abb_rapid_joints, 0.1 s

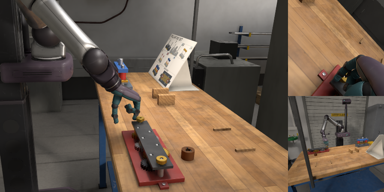R joints 101 55 45 103 4 30 -90, 337 -358 69, 1 0 -100, 97 26 1, 37, tips 15 8 124, 16 77 125, 7 43 74, -10 40 66, -21 39 59. Torso joints 762. Base. Camera 181 -1253 447, 22 92 -31, 97 -22 4
MoveAbsJ [100.5,54.9,44.9,102.6,4.0,29.6,-90.2], vmax, fine, tool0;
g_MoveTo 36.9;
Set_thumb [14.7,8.3,124.3];
Set_index [16.2,76.9,125.3];
Set_middle [6.7,43.5,73.7];
Set_ring [-9.8,40.5,66.1];
Set_little [-21.4,39.0,59.5];
Set_torso [761.6];
Set_base [0.0,0.0,0.0];

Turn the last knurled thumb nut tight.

MoveAbsJ [98.6,55.4,44.4,101.0,4.0,29.7,-89.1], vmax, fine, tool0;
g_MoveTo 41.6;
Set_thumb [14.7,7.5,124.2];
Set_index [15.7,86.8,125.3];
Set_middle [6.7,43.5,73.8];
Set_ring [-9.8,40.5,66.2];
Set_little [-20.9,39.0,59.2];
Set_base [0.0,-0.1,0.0];
